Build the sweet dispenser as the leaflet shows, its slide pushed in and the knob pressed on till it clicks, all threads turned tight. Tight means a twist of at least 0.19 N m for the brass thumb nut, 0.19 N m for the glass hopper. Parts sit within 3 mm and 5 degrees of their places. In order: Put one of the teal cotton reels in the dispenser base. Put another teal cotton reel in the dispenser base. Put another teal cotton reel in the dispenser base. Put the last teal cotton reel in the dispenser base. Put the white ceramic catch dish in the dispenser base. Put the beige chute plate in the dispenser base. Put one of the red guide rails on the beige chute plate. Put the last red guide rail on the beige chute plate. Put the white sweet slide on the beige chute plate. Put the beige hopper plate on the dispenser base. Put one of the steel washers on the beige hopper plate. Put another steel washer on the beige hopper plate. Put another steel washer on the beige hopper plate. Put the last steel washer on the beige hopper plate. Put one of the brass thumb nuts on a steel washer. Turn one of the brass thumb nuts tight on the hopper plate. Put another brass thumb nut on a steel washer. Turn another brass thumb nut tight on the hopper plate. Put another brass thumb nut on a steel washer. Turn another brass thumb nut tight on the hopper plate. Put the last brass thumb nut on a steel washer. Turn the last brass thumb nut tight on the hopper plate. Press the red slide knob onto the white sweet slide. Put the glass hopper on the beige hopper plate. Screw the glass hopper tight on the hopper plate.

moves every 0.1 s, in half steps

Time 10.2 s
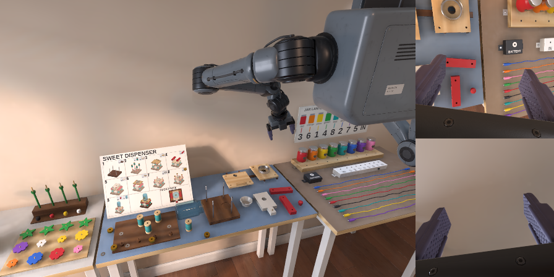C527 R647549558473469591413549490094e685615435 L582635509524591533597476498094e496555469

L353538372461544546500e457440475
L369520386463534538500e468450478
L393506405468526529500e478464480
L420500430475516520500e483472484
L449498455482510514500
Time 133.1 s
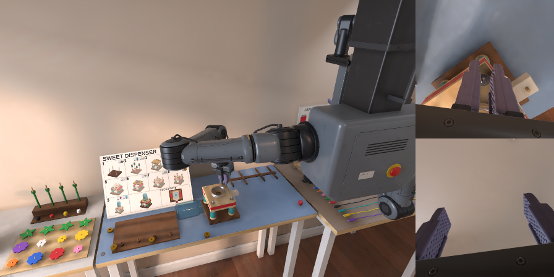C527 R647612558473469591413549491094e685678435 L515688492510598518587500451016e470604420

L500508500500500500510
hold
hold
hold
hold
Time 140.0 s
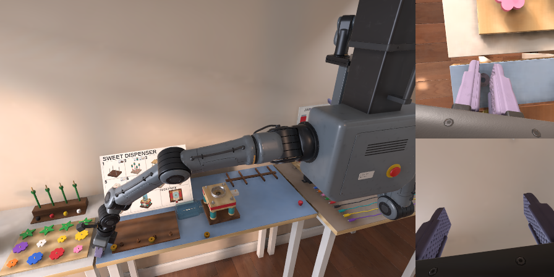C527 R647612558473469591413549491094e685678435 L384715414463593499499500600016e470605403

L503478501
L504452503
L508434507500502500500
L523436517500506500500
L552454534500514500500
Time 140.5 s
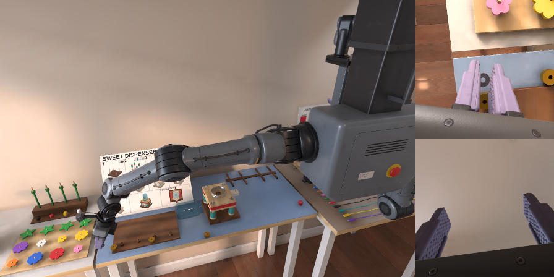C527 R647612558473469591413549491094e685678435 L386702416463593500501500600016e471596393

L577472552499522498500e515474435
L594478566501528497500
L604478572502530499500
L606478572500530500500
L609478573499530498500
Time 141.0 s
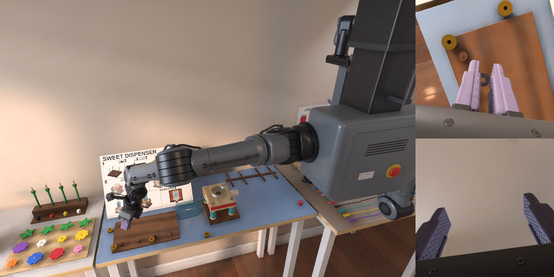C527 R647612558473469591413549491094e685679435 L412695433464593509526500597016e477589378

L610478575501530497500e509496479
L609478573502532499500
L609478573500532500500
L609478573499530498500
L610476575501530497500
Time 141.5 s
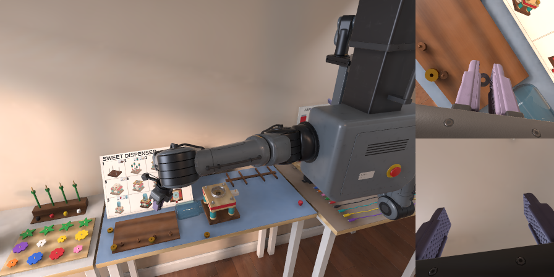C527 R647612558473469591413549491094e685678435 L442688453468593519552501585016e478588376

L609476573501530497500e489512522
L608478572500530500500e486518530
L608478572500532500500
L609476573499532498500
L606476572499530498500
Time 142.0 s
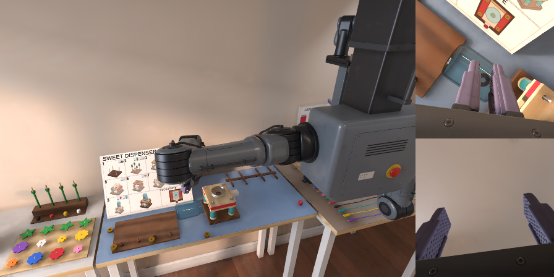C527 R647612558473469591413549491094e685679435 L472682473476593527575500566016e474591386

L598478566500526500500
L584484555500522500500
L555500536500516500500
L531514520500510500500
L513514507
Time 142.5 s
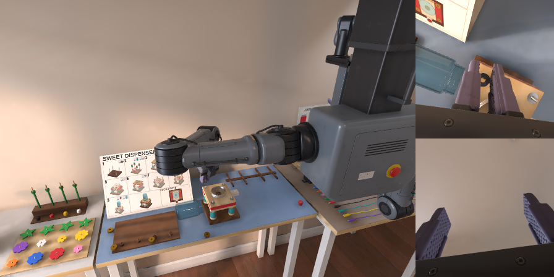C527 R647612558473469591413549491094e685679435 L491680486481593531586501551016e470596401

hold
hold
hold
L499512498498500496500
L499522498497500495500
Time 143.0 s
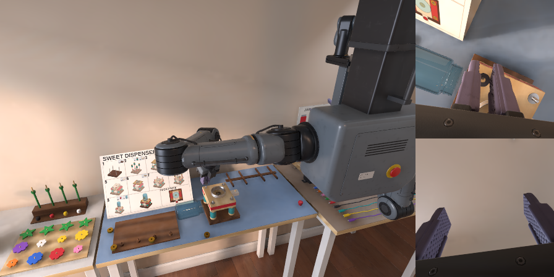C527 R647612558473469591413549491094e685679435 L491682486482594530586500551016e470596402

L499522498
L499516498
L500510500
hold
hold
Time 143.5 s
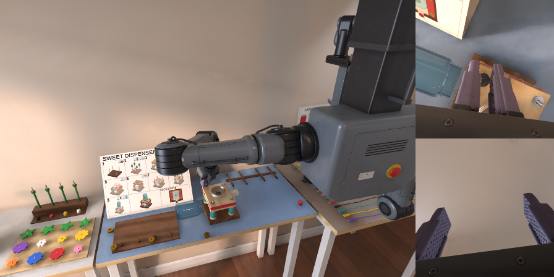C527 R647612558473469591413549491094e685679435 L491685486483594530586499551016e470597402

hold
L500506500
L500512500
L500512500
L500508500500500500510
hold
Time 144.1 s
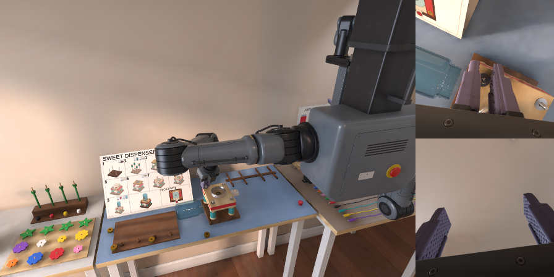C527 R647612558473469591413549491094e685679435 L491687485483594530586499551016e470597403

hold
hold
hold
hold
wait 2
L500472500
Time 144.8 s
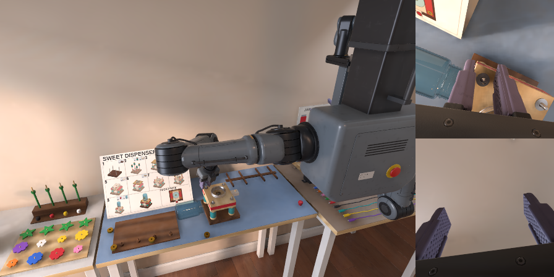C527 R647612558473469591413549491094e685679435 L491687486483594530586499551026e470597403

L496442500
L480428492500494500500
L459432483501488502511
L425470470501478502500
L396514458504470503500
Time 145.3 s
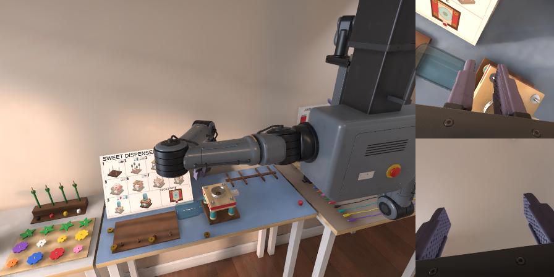C527 R647612558473469591413549490094e685679435 L481673482480593529581499559029e471593394

Re500498500 L382536452505466504500e516492441
L379542451505466504500
L380542453505466504500
L377544448503464505500
L375544449503464505500
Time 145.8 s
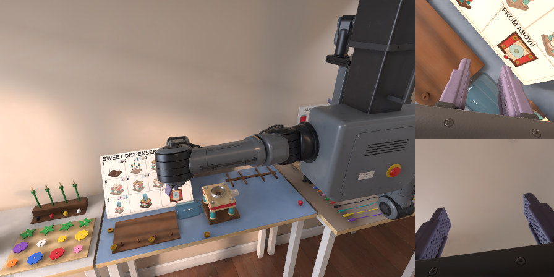C527 R647612558473470591413549490094e685678435 L449684469467592524557499582037e474591384

L376544450503464505500
L378544449503464505500
L378544449502466508500
L380544448502466508500
L380544448501464506500
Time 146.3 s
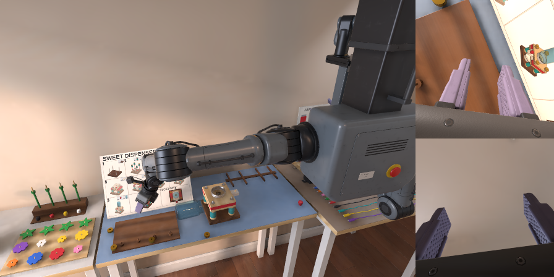C527 R647612558473470591413549491094e685678435 L415696454457589513528499596037e473593389

L380544448501464506500
L384542453501466506500
L410534462501474506500
L437524475500482504500
L467514486499490503500
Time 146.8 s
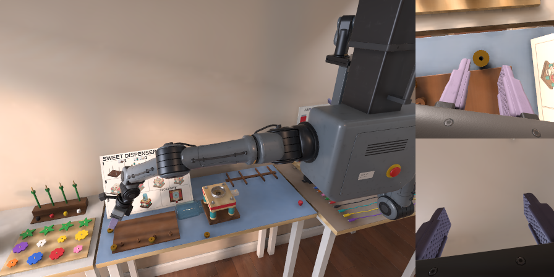C527 R647612558473470591413549491094e685678435 L388705443451587501501499600037e470601404

hold
hold
hold
L498504501
L496510500498498501500
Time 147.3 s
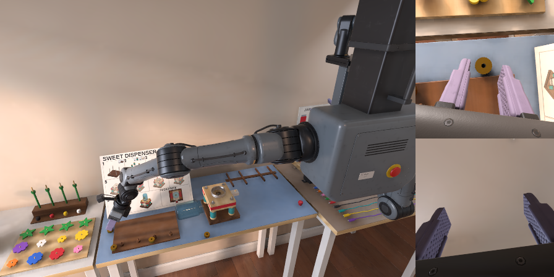C527 R647612558473469591413549491094e685678435 L387706442450587500499499600037e470602405

L494514501
L494514501
L493514499
L493512499
L491512500
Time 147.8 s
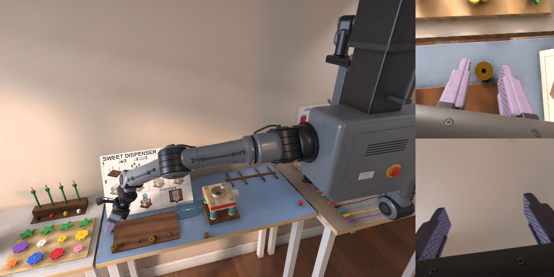C527 R647612558473469591413549491094e685678435 L385710442450587499498500600037e470605409

L492514502e501506520
L493514499
L492512502
L494512497
L495508498
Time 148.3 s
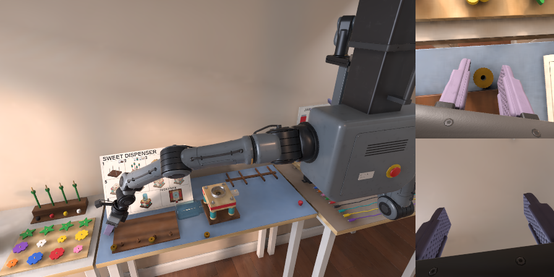C527 R647612558473469591413549491094e685679435 L383713442450587499498500600037e470608414

hold
hold
L500500500500500500477
hold
hold
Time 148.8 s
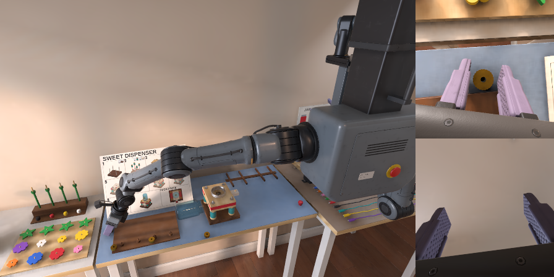C527 R647612558473469591413549491094e685679435 L382714442450587499498500600029e470609414

hold
hold
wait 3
L500474500
L503448501500502500500
L511434503500506500500
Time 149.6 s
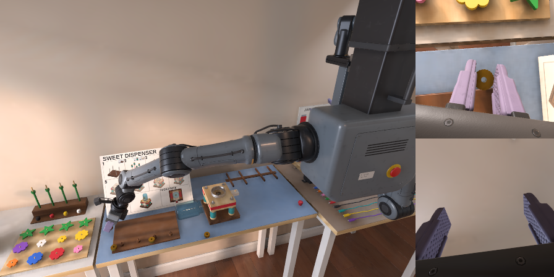C527 R647612558473469591413549491094e685679435 L383708442450587499499500600024e470605410

L529436512500512500500
L559452525500524500500
L586470538500536500500
L606476546500544500500
L618476551501550497500
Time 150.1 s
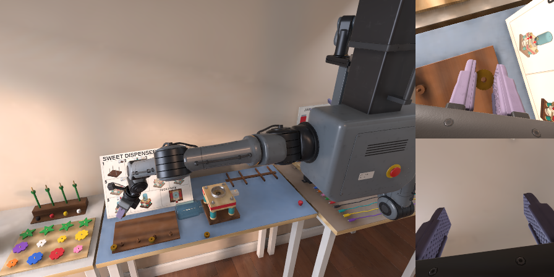C527 R647612558473469591413549490094e685679436 L401696450451586512525501597024e472595391

L622474551501552497500
L624474550502552499500e517482448
L627476551502552499500e518486457
L627476551499552498500e514488470
L625476551499552498500e508490482
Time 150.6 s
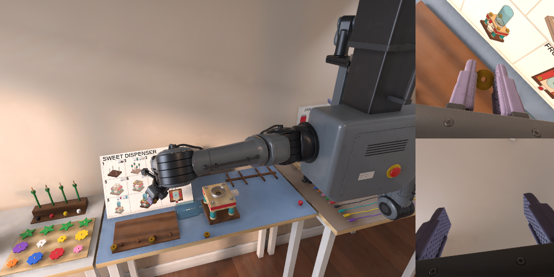C527 R647612558473470591413549490094e685679435 L435688464463587533568501574024e477589378

L625474551501552497500e508492485
L628474550501552497500e503494494
L628474550499552498500e500498500
L627476548499552498500e496502509
L625476547501552497500e492504518
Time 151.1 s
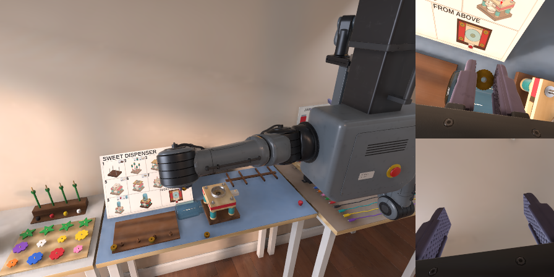C527 R647612558473469591413549491094e685679435 L469681477483587547594500533024e478588377

L616478543499548498500e488508524
L599480538500540500500e486512530
L568498525500526500500
L536514513499514498500
L515512503499508498500
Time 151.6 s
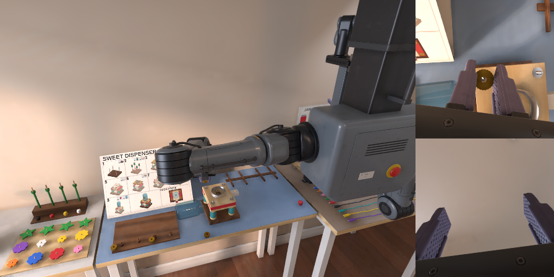C527 R647612558473469591413549491094e685679435 L492679486499587549600500502024e474591384

L504504500
hold
hold
L498510501
L499518498503498501500
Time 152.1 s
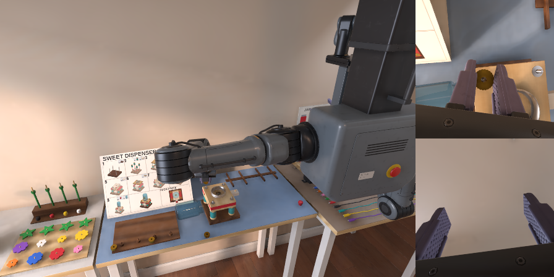C527 R647612558473469591413549491094e685679435 L492681486500587549600500501024e474591384

L500520500
L500516500
L500512500
L500510500
hold
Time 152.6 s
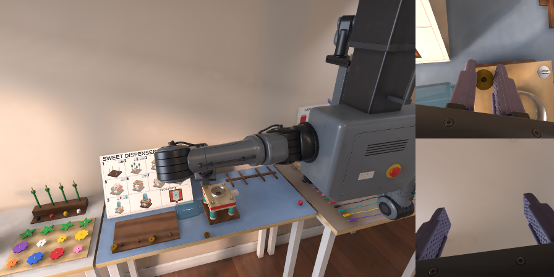C527 R647612558473469591413549491094e685679435 L492685485499587550600500502024e474591385

L500502500
hold
hold
L500506500
L500510500500500500513
hold
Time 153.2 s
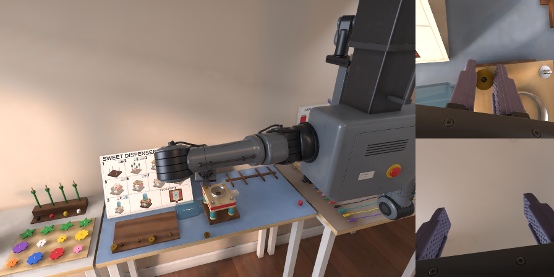C527 R647612558473469591413549491094e685678435 L492685485499586550600500502024e474591386

hold
hold
L500504500
hold
hold
hold
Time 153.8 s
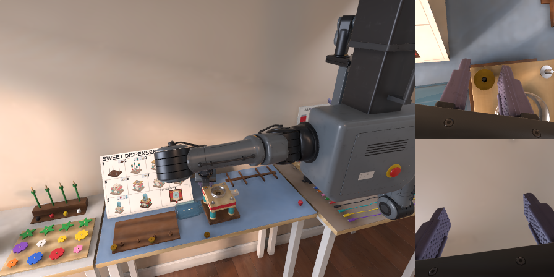C527 R647612558473469591413549491094e685679435 L492686485499587550600500502037e474592386

L501500497475500500500
L501500493449500498500
L498494496440498498500
L499496494443490499500
L500502491452478499500
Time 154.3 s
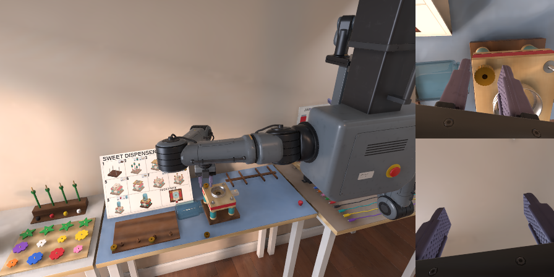C527 R647612558473469591413549491094e685679435 L492686484500600509600499507037e469598408

L501504493470450495500
L501502497487420498500
L500502496496402500500
L500502500498396501500
L500500500500392500500
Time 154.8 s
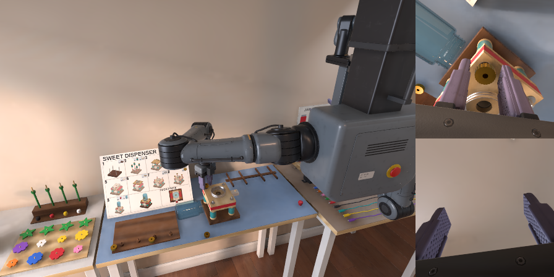C527 R647612558473469591413549491094e685679435 L492687483501600500563500578037e470601417

L500500500500392500500
L500500500500392500500
L500500500500392500500
L500500500500392500500e499494503
L500500500500392500500
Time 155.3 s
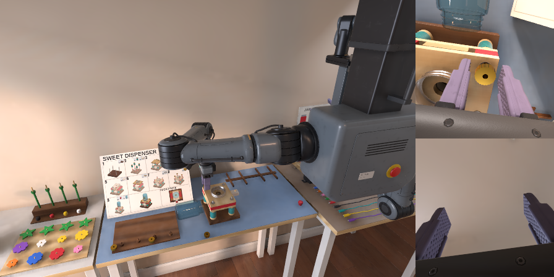C527 R647612558473469591413549491094e685679435 L492687483500600501465499594037e470601416

L499500503500392500500
L500502500500392500500
L500500500500392500500
L499500498500392500500
L500500500500392500500
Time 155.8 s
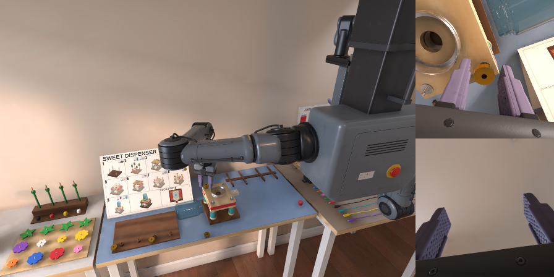C527 R647612558473469591413549491094e685679435 L492687483499600500402499519037e470601416

L500500500500392500500
L500502500500394500500
L500502500500396500500
L500500500500412500500
L500500500500436500477
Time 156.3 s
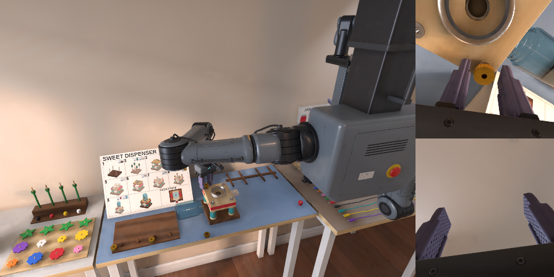C527 R647612558473469591413549491094e685679435 L492687483499600500425499434037e470602417

L500500500502464499500
hold
hold
hold
hold
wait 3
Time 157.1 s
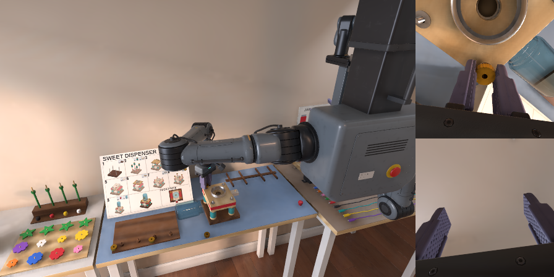C527 R647612558473469591413549491094e685679435 L492687483499600500432500426024e470602416

L500502500500508500500e500494504
L500502500500548500500
L500502500500592500500
L500502500498612501500
L500502500498614501500
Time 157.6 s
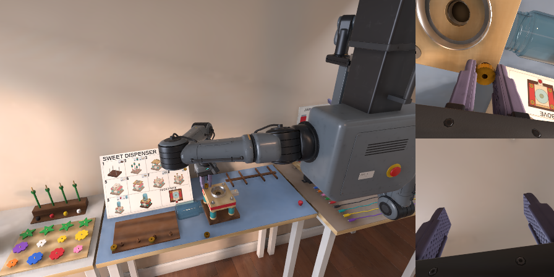C527 R647612558473470591413549491094e685678435 L492687483500600500403500475024e470601417

L500502500500614500500
L500502500500616500500
L500502500500614500500
L500502500500614500500
L500502500500614500500e499494503
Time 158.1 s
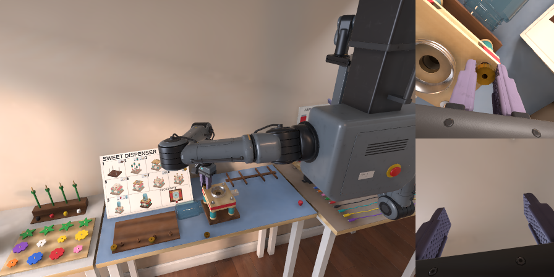C527 R647612558473469591413549491094e685678435 L492687483500600500433500574024e470602416

L500502500500614500500
L500502500500614500500
L500502500500616500500
L500502500500616500500
L500502500500614500500
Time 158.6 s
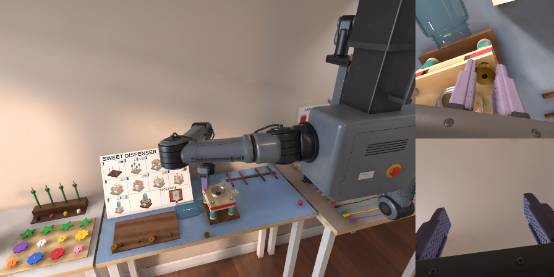C527 R647612558473469591413549491094e685678435 L492687483501600500535500594024e470601417

L500502500500614500500
L500504500500614500500
L500504500500614500500
L500504500500616500500e499494503
L500504500500616500500
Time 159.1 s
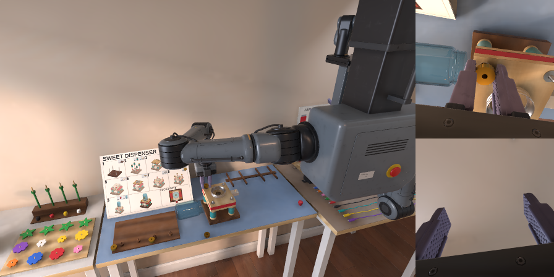C527 R647612558473469591413549491094e685678435 L492687483500600499599500512024e470601417

L500504500500614500500
L500504500500614500500
L500504500500614500500
L500504500500614500500
L500504500500614500500
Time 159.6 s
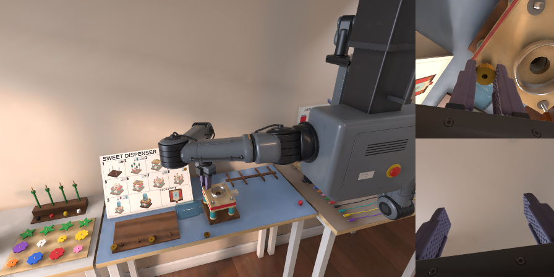C527 R647612558473469591413549491094e685678435 L492687483500600499557500418024e470601417

L500504500500616500500
L500504500500608500510
L500504500500566500509
L500504500500522500500
hold
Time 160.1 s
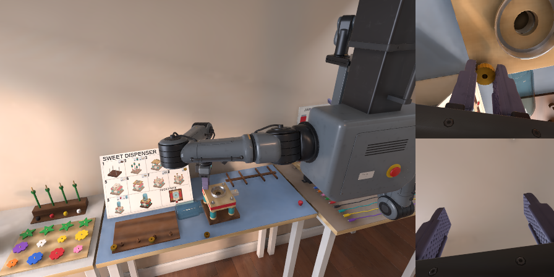C527 R647612558473469591413549491094e685678435 L492687483500600500488500401030e470601417

L500502500
L500500500500500500500
L500498500500492500500
L500498500500450500500e499492503
L500500500500406500500
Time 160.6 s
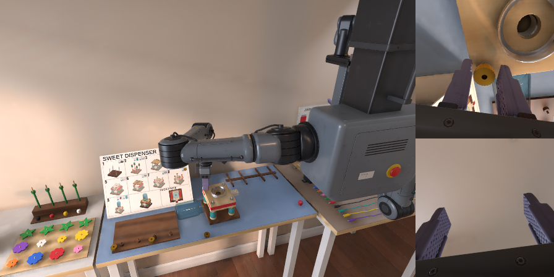C527 R647612558473469591413549491094e685678435 L492687483500600499504499400033e470600417

L501500502500388500500
L502500499500386500500
L500498500500384500500
L500498500500384500500
L500500500500384500500
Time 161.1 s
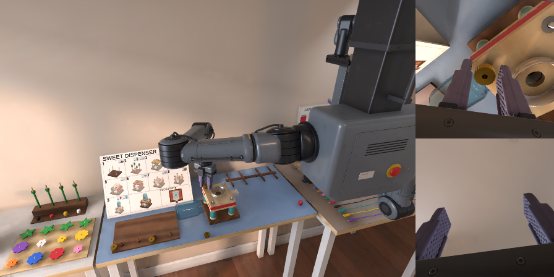C527 R647612558473469591413549491094e685678435 L492687483500600499590499457033e470601417

L500500500500384500500
L500500500500384500500
L500500500500384500500
L500500500500384500500e498492496
L500500500500384500500
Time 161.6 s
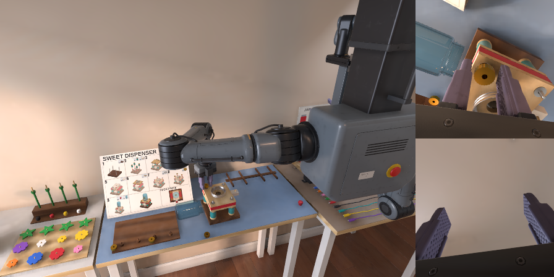C527 R647612558473470591413549491094e685678435 L492687483501600500579499561033e470601417

L500498500500384500500
L500500500500384500500
L500502500500384500500
L500500500500384500500
L500500500500384500500
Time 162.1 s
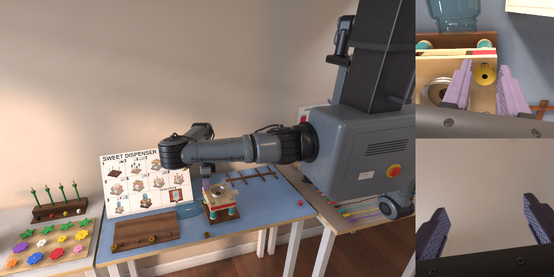C527 R647612558473469591413549491094e685678435 L492687483500600501481499598033e470601416

L500500500500384500500
L500500500500384500500
L500500500500384500500
L500500500500384500500
L500500500499384498500e499496503
